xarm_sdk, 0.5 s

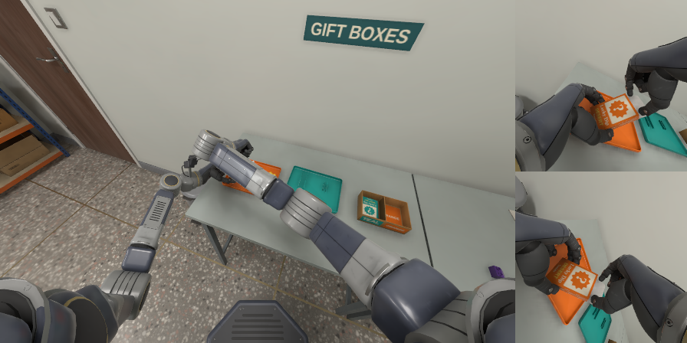R 601 44 137, -1 -50 -87, 100 0 -1, 19, tips 15 23 124, 15 71 125, 7 44 74, -10 41 66, -22 40 59. L 597 100 80, 2 -91 -42, -100 -2 1, 53, tips 15 -13 124, 24 -81 125, 7 -81 125, -10 -43 56, -22 -42 50. Base. Head 0 49. Camera 113 2 649, 66 0 -75, 0 -100 0
right.set_servo_cartesian([600.9, 44.1, 137.0, -179.5, 30.0, 90.3])
right.set_gripper_position(168)
right.move_thumb(14.6, 23.0, 124.4)
right.move_index(15.0, 70.6, 125.2)
right.move_middle(6.7, 43.5, 74.2)
right.move_ring(-9.7, 40.6, 65.7)
right.move_little(-21.5, 39.8, 59.1)
left.set_servo_cartesian([597.1, 99.9, 79.7, 179.2, -65.3, -88.1])
left.set_gripper_position(467)
left.move_thumb(15.3, -13.0, 124.5)
left.move_index(24.0, -80.6, 125.4)
left.move_middle(6.6, -81.1, 125.2)
left.move_ring(-10.3, -43.2, 55.8)
left.move_little(-22.0, -42.2, 50.4)
base.move(0.0, 0.0, 0.0)
head.move(0.0, 48.6)

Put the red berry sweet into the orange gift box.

right.set_servo_cartesian([601.2, 37.3, 151.9, -179.5, 30.0, 90.3])
right.set_gripper_position(166)
right.move_thumb(14.7, 23.2, 124.4)
right.move_index(14.9, 70.8, 125.2)
right.move_middle(6.6, 43.5, 74.4)
right.move_ring(-9.7, 40.6, 65.9)
right.move_little(-21.4, 39.3, 59.5)
left.set_servo_cartesian([597.1, 99.7, 79.8, 179.1, -65.3, -88.1])
left.set_gripper_position(335)
left.move_thumb(15.9, -24.0, 123.5)
left.move_index(22.7, -74.5, 124.3)
left.move_middle(6.3, -77.3, 124.1)
left.move_ring(-10.4, -43.5, 55.7)
left.move_little(-21.5, -41.7, 51.2)
base.move(-0.2, -0.2, 0.0)
head.move(0.2, 48.7)
